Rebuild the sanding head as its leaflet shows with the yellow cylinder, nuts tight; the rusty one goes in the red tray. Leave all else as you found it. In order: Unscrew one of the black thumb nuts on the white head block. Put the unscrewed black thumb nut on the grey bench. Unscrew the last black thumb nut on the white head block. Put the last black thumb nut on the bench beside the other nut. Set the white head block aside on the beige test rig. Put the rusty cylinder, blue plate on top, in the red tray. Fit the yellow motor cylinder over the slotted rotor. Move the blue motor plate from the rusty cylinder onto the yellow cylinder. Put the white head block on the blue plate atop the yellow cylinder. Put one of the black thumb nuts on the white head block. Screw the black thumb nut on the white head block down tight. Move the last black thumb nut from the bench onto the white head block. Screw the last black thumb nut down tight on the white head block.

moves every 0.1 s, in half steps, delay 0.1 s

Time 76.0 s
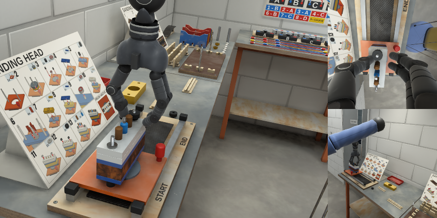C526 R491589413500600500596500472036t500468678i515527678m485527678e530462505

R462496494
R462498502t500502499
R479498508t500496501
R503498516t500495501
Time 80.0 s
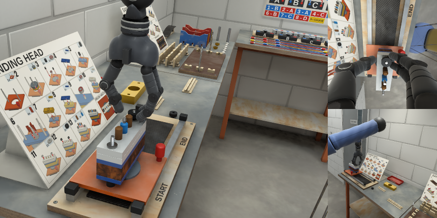C526 R487589422500600500596500472035t500471676i515525678m485532679e534463512

R499498527i500503500m500493498
R499498525m500491498
R513498505m500490498e508496511
R531498483m500490498
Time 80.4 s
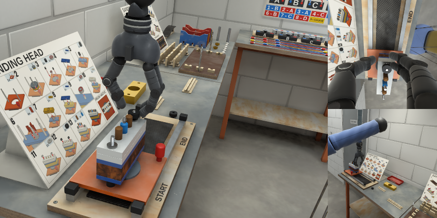C526 R487589427500600500596500472035t500471676i515527678m485531678e537463515

R528496480
R514496489m500500501
Rm500504501
hold
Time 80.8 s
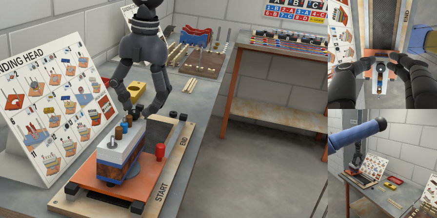C526 R491589425500600500596500472032t500471676i515527678m485524678e536462514

hold
hold
hold
R511498483
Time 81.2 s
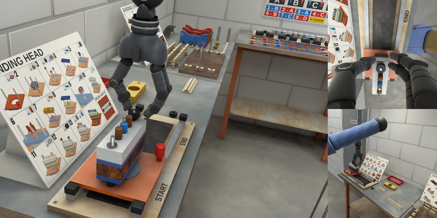C526 R491589425500600500596500472034t500471676i515527678m485527678e536462514

R519498472
R510498469
R497498476
R493498477t500502500
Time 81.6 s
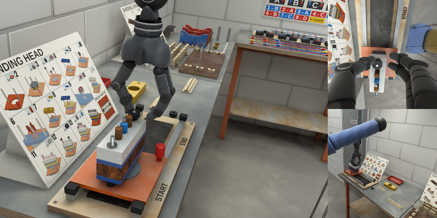C526 R492589420500600500596500472037t500468677i515528678m485527678e534462511

R495498475t500504500
R498498472
R502498473t500506499
R509498474t500508498
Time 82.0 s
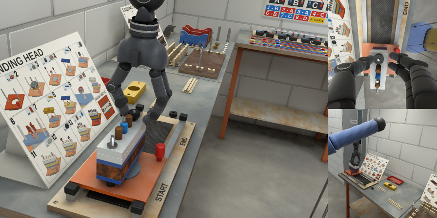C526 R491589416500600500596500472039t500466678i515528678m485527678e532462507

R509498476
R494498479t500510498e490500484
R472498485e488504482
R462496494t500506498e491504488
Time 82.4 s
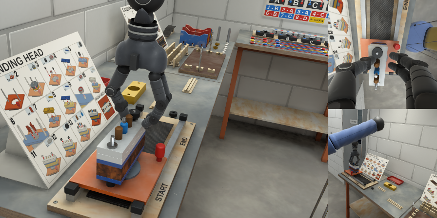C526 R489589412500600500596500472030t500474676i515528678m485527678e530462504

R464498502t500501499
R482498512t500496501
R504498518
R509496523t500496501i500497500
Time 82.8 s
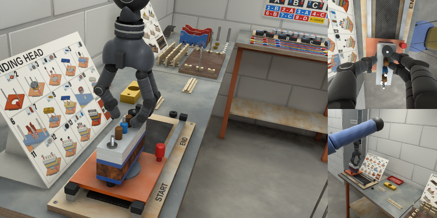C526 R485589414500600500596500472034t500473676i515531678m485527678e530462504

R505498525
R503498526i500494499
R505498523i500493499
R508498521i500492498
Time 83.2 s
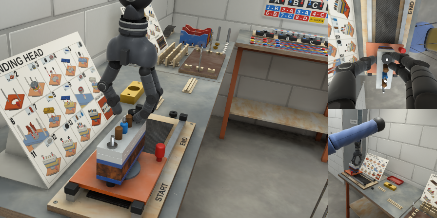C526 R486589419500600500596500472036t500471677i515530679m485529678e532463509

R511498522i500493498
R509498525i500498499
R505498525i500502500m500495499e514496519
R499498527i500503501m500493499
